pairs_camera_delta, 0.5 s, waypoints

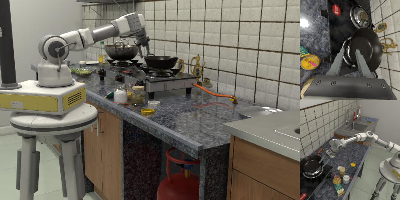R -30 -272 2027, 14 60 79, 85 -49 21, 37. Camera 1276, 1 -97 -23

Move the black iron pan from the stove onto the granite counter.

position x=+9 y=+39 z=+52 grip=-18
